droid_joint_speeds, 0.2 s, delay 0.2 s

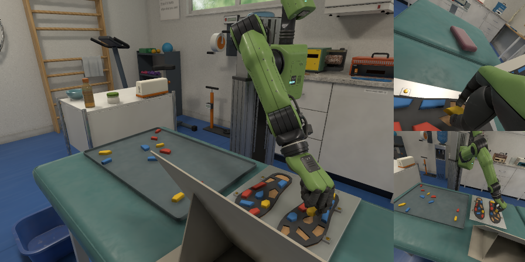R joints -53 134 87 1 141, 579 -432 59, 2 5 -100, 99 -11 1, 7, tips 15 31 124, 15 62 125, 6 45 63, -10 42 56. Torso joints 497. Base. Camera 864 -910 452, -82 45 -36, 48 88 -2

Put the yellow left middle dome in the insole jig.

[-0.14, 0.03, 0.01, -0.16, -0.04, 1.00, 0.000, 0.000, 0.000, 0.000, 0.000, 0.000, 0.000, 0.000, 0.000, 0.000, 0.000, 0.000, 0.000, 0.000, 0.000, 0.00]
